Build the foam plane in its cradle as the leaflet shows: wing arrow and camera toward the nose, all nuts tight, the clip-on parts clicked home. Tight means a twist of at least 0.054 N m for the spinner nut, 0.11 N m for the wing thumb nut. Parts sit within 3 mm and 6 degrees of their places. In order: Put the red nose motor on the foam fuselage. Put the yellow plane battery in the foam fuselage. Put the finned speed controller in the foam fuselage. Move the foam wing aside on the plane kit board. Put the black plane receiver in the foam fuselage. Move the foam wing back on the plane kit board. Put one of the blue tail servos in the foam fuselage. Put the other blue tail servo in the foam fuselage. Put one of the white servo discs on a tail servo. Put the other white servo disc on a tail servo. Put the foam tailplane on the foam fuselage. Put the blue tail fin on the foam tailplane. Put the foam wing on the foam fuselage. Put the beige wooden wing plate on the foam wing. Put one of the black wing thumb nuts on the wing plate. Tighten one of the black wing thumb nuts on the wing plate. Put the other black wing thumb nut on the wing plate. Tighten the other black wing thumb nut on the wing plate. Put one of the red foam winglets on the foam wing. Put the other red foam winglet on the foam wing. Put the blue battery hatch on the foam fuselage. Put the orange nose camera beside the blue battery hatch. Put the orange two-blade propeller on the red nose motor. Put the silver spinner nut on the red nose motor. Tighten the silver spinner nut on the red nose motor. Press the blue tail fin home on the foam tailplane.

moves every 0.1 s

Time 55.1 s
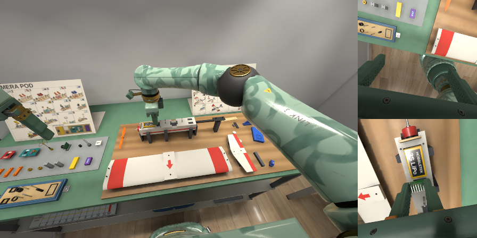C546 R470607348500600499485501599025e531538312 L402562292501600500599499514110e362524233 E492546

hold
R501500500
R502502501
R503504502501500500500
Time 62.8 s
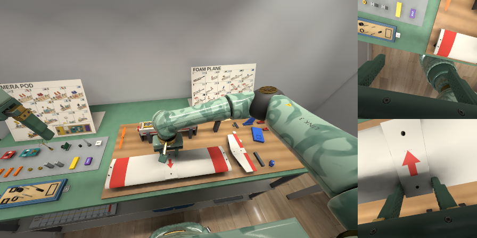C546 R488627315501600500401501486050e557553315 L402562292501600500599499514110e362524233 E492546

R513492501
R519492503
R523493503
R526494503
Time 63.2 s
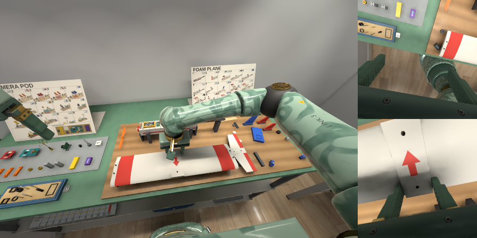C546 R495624316501600500401501486050e565551315 L402562292501600500599499514110e362524233 E492546

R527495503499500499500
R527496503
R527498503
R524500503
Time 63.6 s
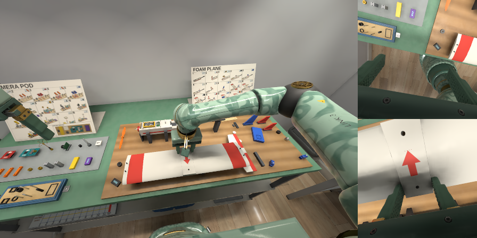C546 R506622317501600500401501486050e575549314 L402562292501600500599499514110e362524233 E492546

R520501502
R514501501
R509500501
R504500500
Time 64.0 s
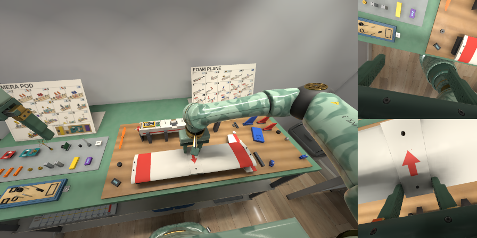C546 R513623318501600499401501486050e581549312 L402562292501600500599499514110e362524233 E492546

R502500500
hold
hold
R500503500
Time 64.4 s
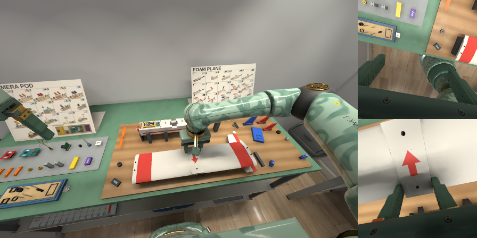C546 R513623318501600499401501486050e582549312 L402562292501600500599499514110e362524233 E492546

R499508500
R499511499
R500511499
R500510500
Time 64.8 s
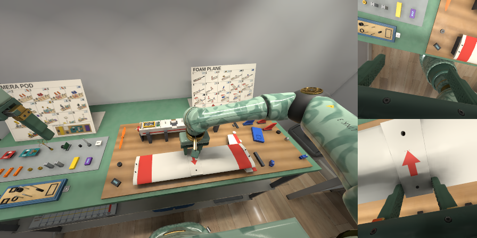C546 R513628318502600499401501486050e581552312 L402562292501600500599499514110e362524233 E492546

R500508500
R500505500
hold
hold
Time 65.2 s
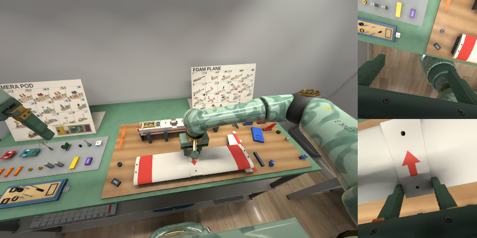C546 R513629318501600499401501486050e581554311 L402562292501600500599499514110e362524234 E492546

R501501499500500500511
hold
hold
hold
R500499499
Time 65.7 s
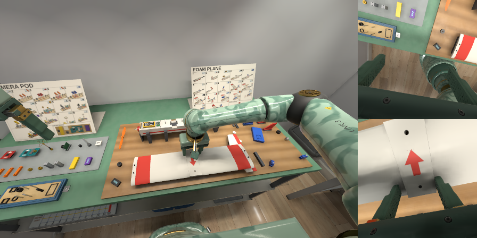C546 R513629318501600499401501486061e581554311 L402562292501600500599499514110e362524234 E492546

R500497499
R500493500
R499488499500499500500
R494486496500496500500
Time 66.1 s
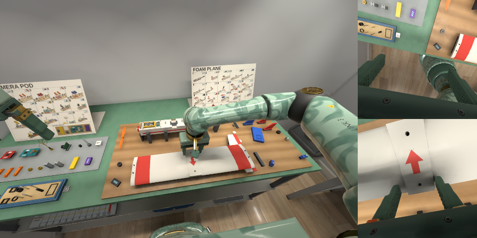C546 R513627318501600499401501485061e581552312 L402562292501600500599499514110e362524233 E492546

R487486492500491500500
R477489487500485500500
R467493481500478500500
R459495476500473500500
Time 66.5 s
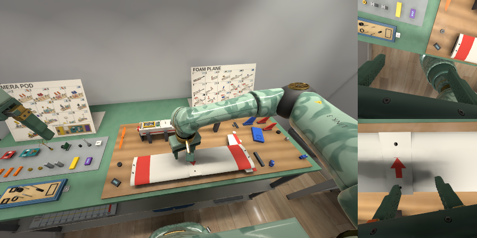C546 R501622311502600500408501460061e573550314 L402562292501600500599499514110e362524234 E492546

R454497473500470500500
R455498474500470501500
R460498476500473501500
R469498481500479501500
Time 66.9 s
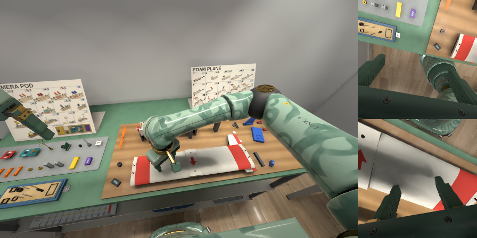C546 R483621301501600500432501426061e554552315 L402562292501600500599499514110e362524234 E492546

R479499487500486501500
R488499493500492501500
R495499497
hold
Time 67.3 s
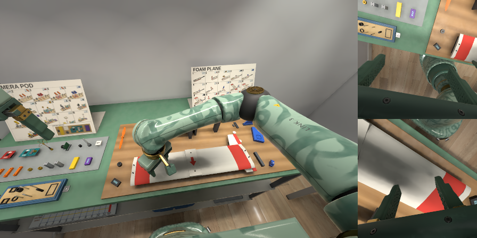C546 R479621299501600500440500420061e547553315 L402562292501600500599499514110e362524234 E492546

R500500500
R500500500500500500500
hold
B500503503
B500511509
B499519515
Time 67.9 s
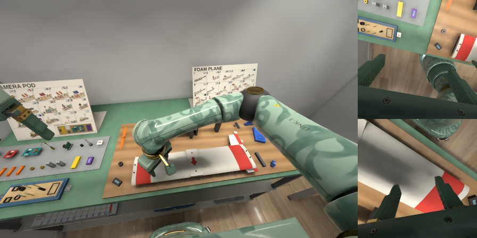C546 R478621299501600500440500420061e546553314 L402562292501600500599499514110e361524233 E492546

B499520516
B500513511
B500509507
B500514511
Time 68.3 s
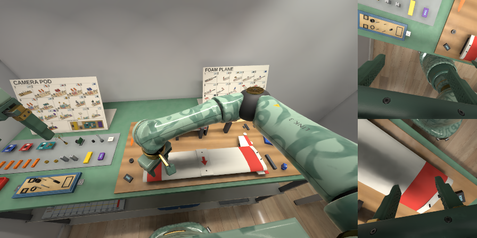C546 R479621299501600500440500420061e547553314 L402562292501600500599499514110e362524233 E492546

B500520516
B500520516
B500512510
B500510507
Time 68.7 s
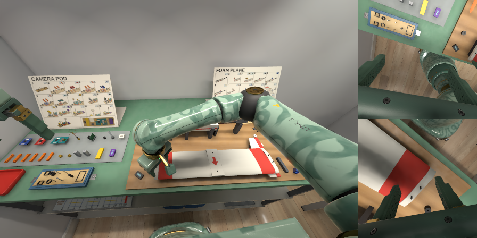C546 R479621299502600500440501420061e549553315 L402563292502600500599498514110e364524234 E492546

B501515511
B501520516
B501518515
B500511509
